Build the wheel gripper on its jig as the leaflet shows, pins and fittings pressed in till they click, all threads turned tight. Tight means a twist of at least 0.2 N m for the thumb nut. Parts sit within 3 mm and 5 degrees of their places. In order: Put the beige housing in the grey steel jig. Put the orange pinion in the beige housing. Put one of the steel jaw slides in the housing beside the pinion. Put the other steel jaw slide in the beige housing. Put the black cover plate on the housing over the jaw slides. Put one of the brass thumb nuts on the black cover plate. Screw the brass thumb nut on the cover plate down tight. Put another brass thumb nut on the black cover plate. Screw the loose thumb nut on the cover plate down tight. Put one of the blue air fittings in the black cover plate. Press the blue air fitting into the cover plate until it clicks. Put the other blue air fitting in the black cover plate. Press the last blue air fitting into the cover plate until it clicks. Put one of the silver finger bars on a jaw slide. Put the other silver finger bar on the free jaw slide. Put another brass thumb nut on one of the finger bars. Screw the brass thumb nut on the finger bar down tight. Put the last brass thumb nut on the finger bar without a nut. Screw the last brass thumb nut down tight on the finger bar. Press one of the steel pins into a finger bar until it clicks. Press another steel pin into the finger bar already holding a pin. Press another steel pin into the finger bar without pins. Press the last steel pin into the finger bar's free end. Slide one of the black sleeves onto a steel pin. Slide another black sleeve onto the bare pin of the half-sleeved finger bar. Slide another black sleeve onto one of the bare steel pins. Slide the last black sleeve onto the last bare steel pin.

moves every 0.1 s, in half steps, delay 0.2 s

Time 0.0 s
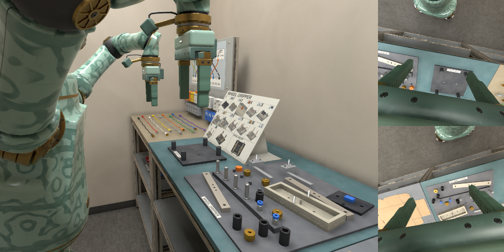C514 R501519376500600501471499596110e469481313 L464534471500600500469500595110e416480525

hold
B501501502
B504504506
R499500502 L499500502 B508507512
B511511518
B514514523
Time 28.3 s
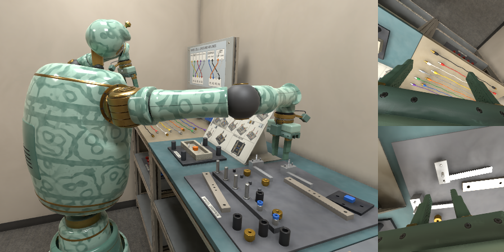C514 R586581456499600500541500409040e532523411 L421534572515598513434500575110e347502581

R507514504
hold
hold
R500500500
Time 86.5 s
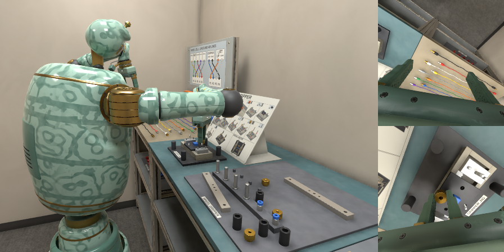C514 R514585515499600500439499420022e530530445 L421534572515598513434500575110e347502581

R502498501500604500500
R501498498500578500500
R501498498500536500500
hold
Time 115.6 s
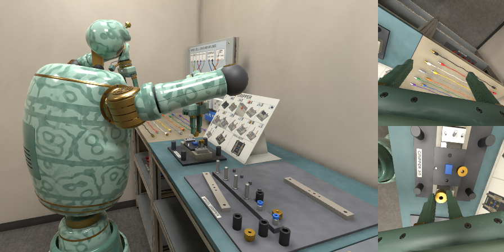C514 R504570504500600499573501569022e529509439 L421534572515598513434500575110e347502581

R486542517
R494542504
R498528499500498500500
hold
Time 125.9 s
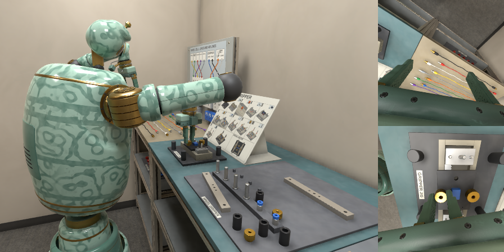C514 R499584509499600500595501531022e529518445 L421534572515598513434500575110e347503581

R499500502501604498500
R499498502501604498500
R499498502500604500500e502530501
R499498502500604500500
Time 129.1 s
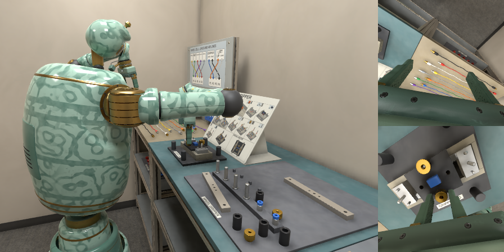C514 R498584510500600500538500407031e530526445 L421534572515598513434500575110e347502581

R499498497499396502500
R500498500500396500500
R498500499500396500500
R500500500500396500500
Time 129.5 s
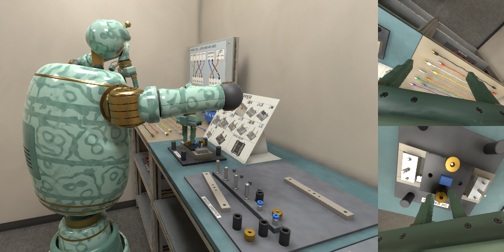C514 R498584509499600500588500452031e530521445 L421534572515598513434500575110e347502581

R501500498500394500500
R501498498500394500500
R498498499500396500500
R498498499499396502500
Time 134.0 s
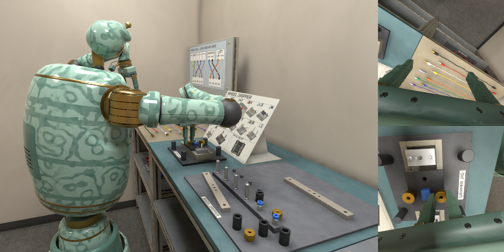C514 R499584509500600499409499458022e529538445 L421534572515598513434500575110e347503581

hold
R498496499500500500510
R498496499500500500509
R498498499500496500500
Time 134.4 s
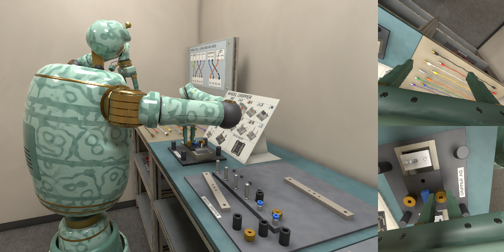C514 R499584509500600500408500461032e529538445 L421534572515598513434500575110e347503581

R500500500500464500500
R501500498500422500500
R499500497500400500500
R498500499500396500500
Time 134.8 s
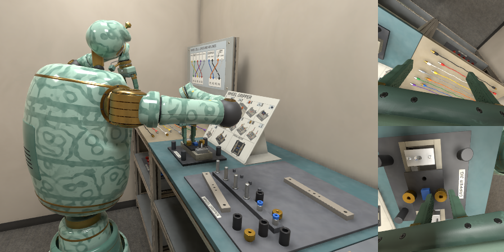C514 R499584510500600500423499437031e530535445 L421534572515598513434500575110e347503581

R500498500500396500500
R500498500500396500500
R499500497500394500500
R499500497500394500500
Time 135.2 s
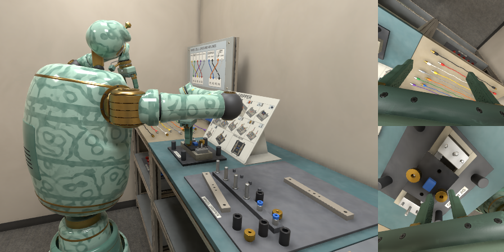C514 R499584510500600500500500400031e530530445 L421534572515598513434500575110e347503581

R500498500500396500500
R500498500500396500500
R500498500499394502500
R499498497499394502500
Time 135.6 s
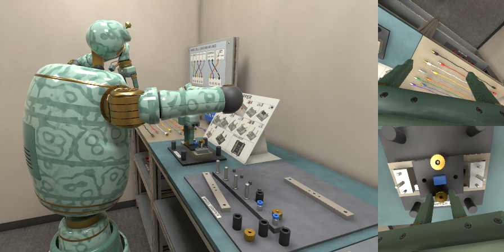C514 R498584510500600500563500422031e530524445 L421534572515598513434500575110e347503581

R499498497500396500500
R500500500500396500500
R500500500500396500500
R500498500500396500500
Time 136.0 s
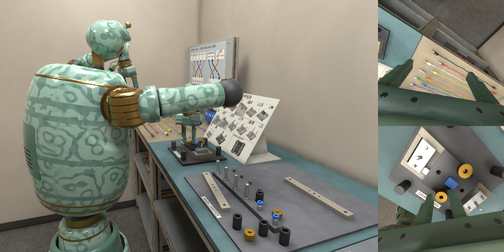C514 R498584509500600499599500490031e529519445 L421534572515598513434500575110e347503581

R501498498500394500500
R499500497499394502500
R498498499499396502500
R500498500499396502500
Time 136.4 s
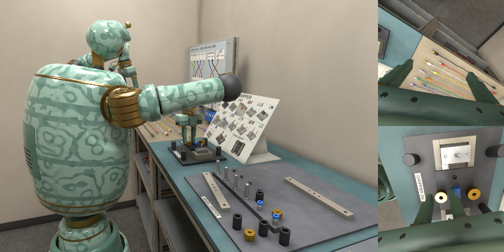C514 R498584509500600500577500563031e529515445 L421534572515598513434500575110e347503581

R500498500500394500500
R501500498500394500500
R500498500500396500500
R498498499499398502500
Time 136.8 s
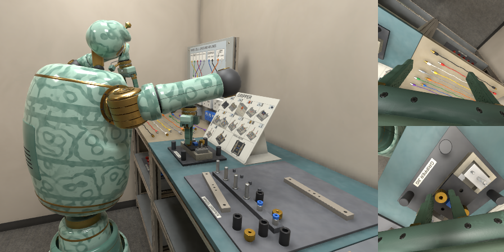C514 R499584509500600500510500600031e528512446 L421534572515598513434500575110e347503581

R498500499499430502500
R501500498500472500500
hold
hold
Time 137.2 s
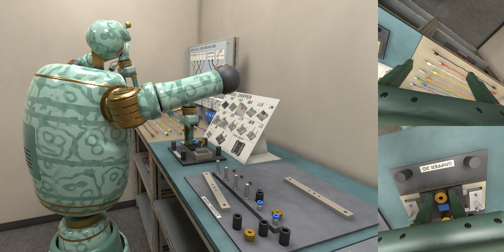C514 R498584509499600500460500592031e527510446 L421534572515598513434500575110e347503581

R498498499500500500469
hold
hold
hold
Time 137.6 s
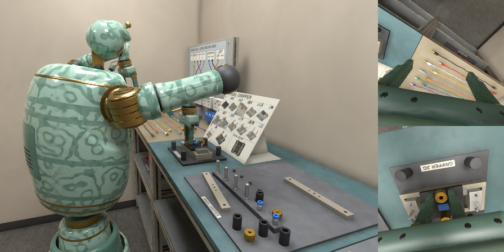C514 R498584509500600500460500592022e527510446 L421534572515598513434500575110e347503581

R500500500500504500500
R500500500500536500500
R500500500500576500500
R500500500500600500500
R500500500500606500500
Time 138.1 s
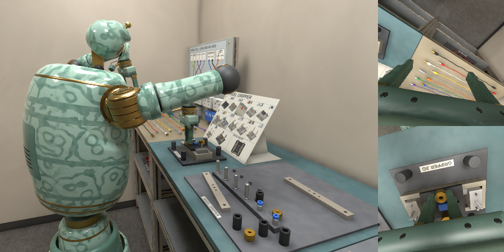C514 R498584509499600500486500599022e528511446 L421534572515598513434500575110e347503581

R500500500501606498500
R500500500501604498500
R500498500500604500500
R500498500500606500500
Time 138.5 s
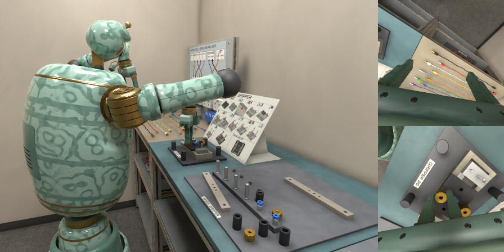C514 R498584510500600500560501580022e528514446 L421534572515598513434500575110e347503581

R498498499501606498500
R498498499501604498500
R498498499501604498500
R498498499500606500500
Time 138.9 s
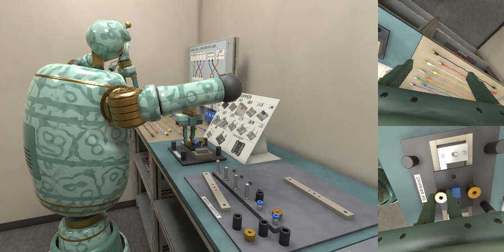C514 R499584510499600500597501523022e529518445 L421534572515598513434500575110e347503581

R498498499500606500500
R498498499501604498500
R498498499501604498500e502528501
R498498499500606500500
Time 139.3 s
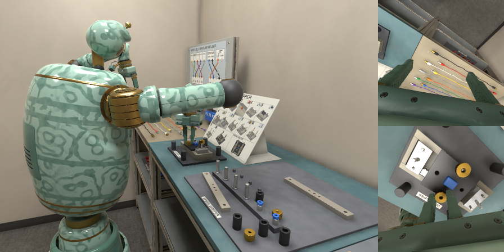C514 R499584509499600500585500447022e530522445 L421534572515598513434500575110e347503581

R498498499500606500500
R497498501500604500500
R497498501500604500500
R497498501500606500500
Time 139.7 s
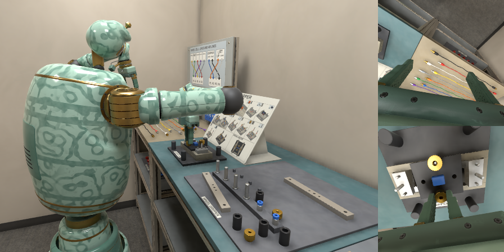C514 R499584509500600500523500403022e530528445 L421534572515598513434500575110e347503581

R497498501500606500500
R497498501500604500500
R497498501500604500500
R497498501500602500500
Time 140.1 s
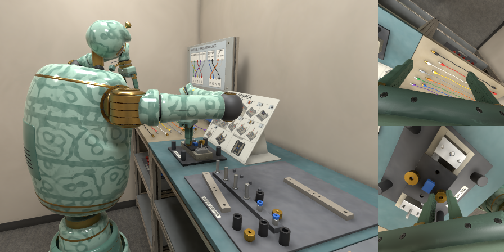C514 R499584509499600499447499415022e530534445 L421534572515598513434500575110e347503581

R497498501500570500500
R497498501502528501500
hold
hold
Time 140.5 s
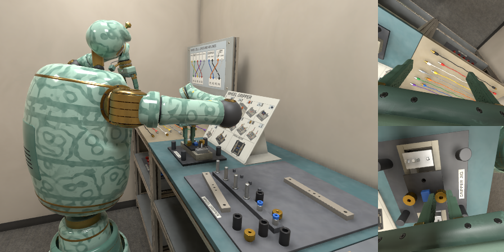C514 R499584509499600499408499460022e529538445 L421534572515598513434500575110e347503581

R497498501500498500510
R497498501500498500509
hold
hold
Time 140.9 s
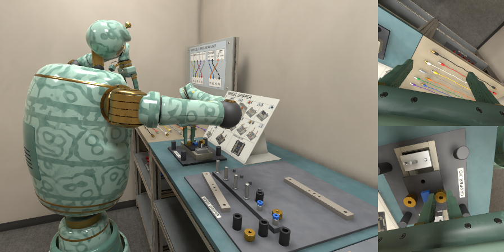C514 R499584509499600499408499460032e529537445 L421534572515598513434500575110e347503581

R500500500502498501500
R500500500500466500500
R498498499500422500500
R499498497500400500500
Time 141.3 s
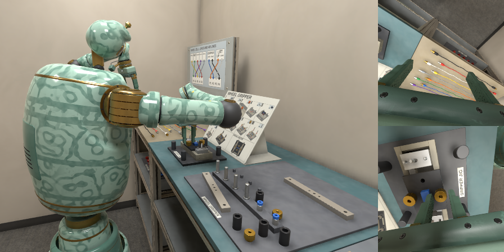C514 R498584510499600500410499457031e530537445 L421534572515598513434500575110e347503581

R501498498500396500500
R501498498500396500500
R498500499500394500500
R498500499500394500500
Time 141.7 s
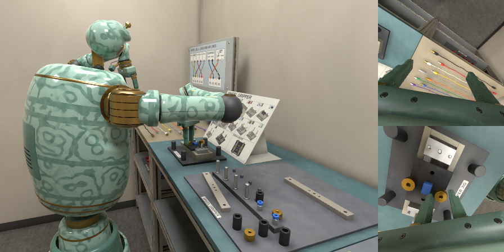C514 R499584509500600499461499408031e530531445 L421534572515598513434500575110e347503581

R498498499500396500500
R501498498500396500500
R501498498500394500500
R500498500500394500500
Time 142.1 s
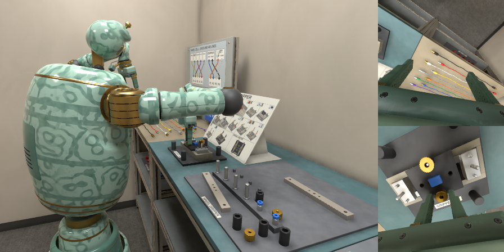C514 R498584509500600499547500412031e530525445 L421534572515598513434500575110e347503581

R500498500499396502500
R500500500499396502500
R499500497500396500500
R499498497502396501500
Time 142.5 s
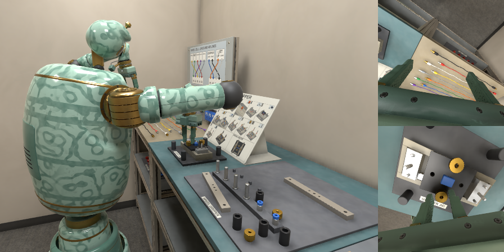C514 R499584510500600499592500461031e529521445 L421534572515598513434500575110e347503581

R500498500500394500500
R500498500500394500500
R498500499499396502500
R501500498499396502500
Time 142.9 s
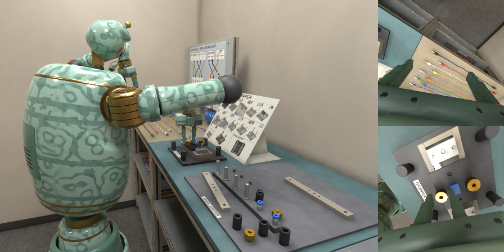C514 R498584510500600500592500538031e529516445 L421534572515598513434500575110e347503581

R501500498500396500500
R500498500500394500500
R498498499500394500500
R500498500500396500500
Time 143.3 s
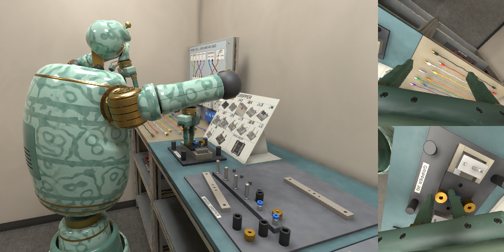C514 R498584509500600500529500596031e528513446 L421534572515598513434500575110e347503581

R501498498500398500500
R500500500500430500500
R498500499499472502500
hold
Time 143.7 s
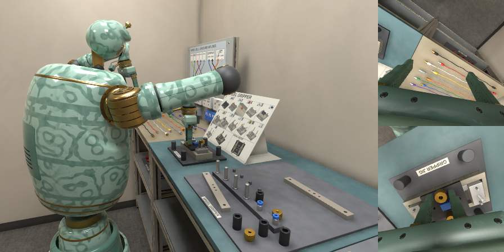C514 R499584509500600500465500594031e527510446 L421534572515598513434500575110e347503581

R501498498500500500500
R500498500501500498469
hold
hold
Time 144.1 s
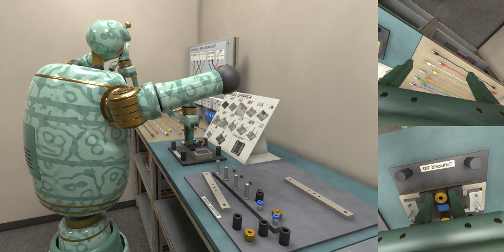C514 R499584509499600500460500592030e527510446 L421534572515598513434500575110e347503581

hold
R498500499500504500500
R498500499500536500500
R498500499500576500500
R498500499500600500500
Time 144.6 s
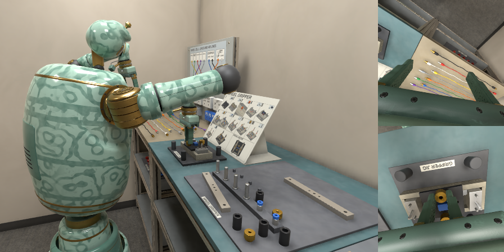C514 R499584509500600500464500593022e527510446 L421534572515598513434500575110e347503581

R498500499500606500500
R498500499500604500500
R498500499500604500500
R498500499500606500500
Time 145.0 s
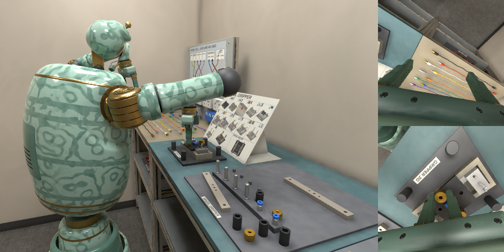C514 R499584509499600500544500590022e528513446 L421534572515598513434500575110e347503581

R498500499500606500500
R498498499500606500500
R498498499500606500500
R498498499501604498500
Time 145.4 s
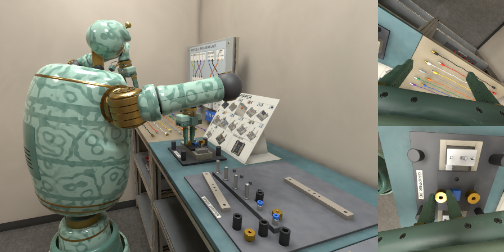C514 R499584509499600500591501542022e529517445 L421534572515598513434500575110e347503581

R498498499501604498500
R498498499500606500500
R498498499500606500500
R498498499500604500500
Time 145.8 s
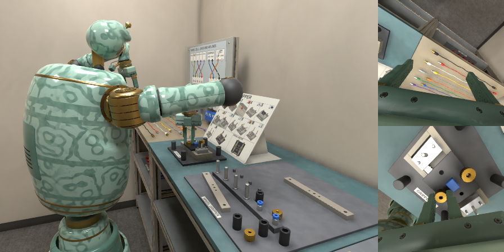C514 R499584509499600500594500465022e530521445 L421534572515598513434500575110e347503581

R498498499500604500500
R497498501500606500500
R497498501500606500500
R497498501500604500500
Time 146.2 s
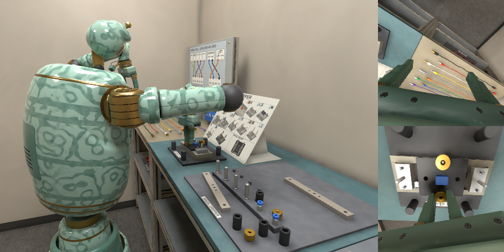C514 R499584509499600500542500409022e530526445 L421534572515598513434500575110e347503581

R497498501500604500500e499532502
R497498501500606500500
R497498501500606500500
R497498501500604500500
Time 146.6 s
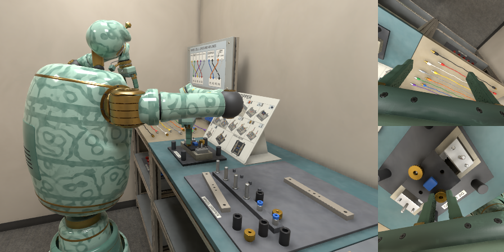C514 R499584509500600500465500406022e530532445 L421534572515598513434500575110e347503581

R497498501500602500500
R497498501500570500500
R497498501500528500500
hold
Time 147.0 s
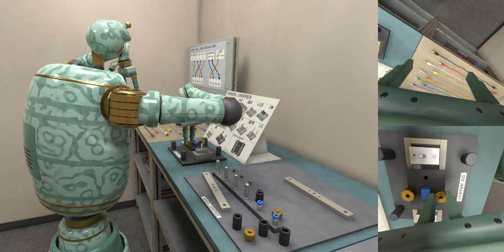C514 R499585509500600499409499458022e530537445 L421534572515598513434500575110e347503581

hold
R497498501500498500510
R497498501500498500509
hold
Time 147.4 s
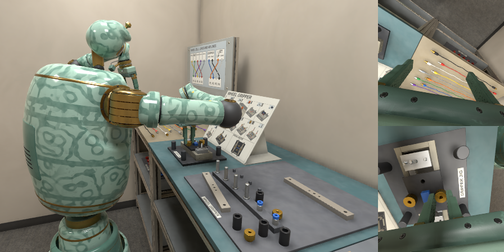C514 R499584509500600499408499461025e529537445 L421534572515598513434500575110e347503581

hold
R501500498502484501500
R501498498500444500500
R499498497500410500500
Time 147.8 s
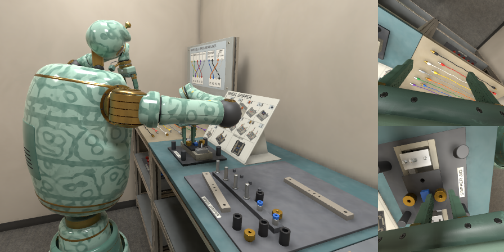C514 R498584510500600499409499459031e530537445 L421534572515598513434500575110e347503581

R500498500500396500500
R500500500500394500500
R500500500500396500500
R498500499500396500500
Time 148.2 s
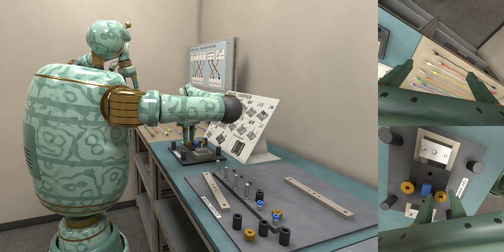C514 R499584510500600500462499408031e530531445 L421534572515598513434500575110e347503581

R501498498500394500500
R501498498500394500500
R500498500500396500500
R498498499500396500500
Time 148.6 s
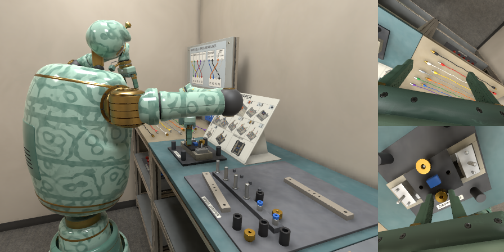C514 R499584509500600499529500404031e530526445 L421534572515598513434500575110e347503581

R498498499500396500500
R499500497499394502500
R500500500499394502500
R500498500500396500500
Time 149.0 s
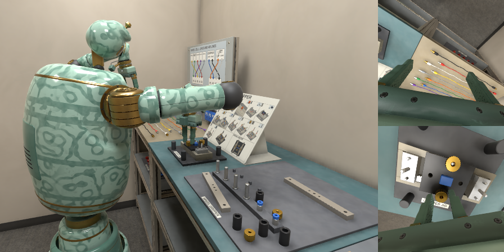C514 R498584510500600500588500453031e530521445 L421534572515598513434500575110e347503581

R500498500500396500500
R501498498500396500500
R501500498499396502500
R500498500499394502500
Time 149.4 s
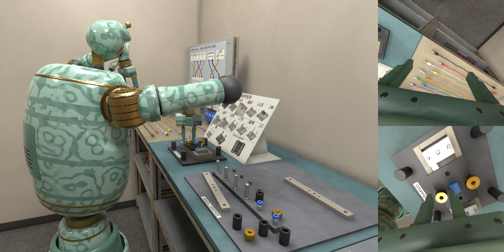C514 R498584510500600499596500529031e529517446 L421534572515598513434500575110e347503581

R498498499500394500500
R498498499500412500500
R499500497500452500500
hold
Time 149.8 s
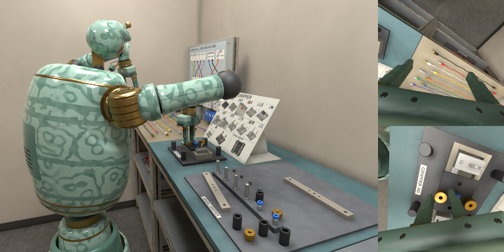C514 R498584510500600500548500588031e528513446 L421534572515598513434500575110e347503581

hold
R500498500500500500469
hold
hold
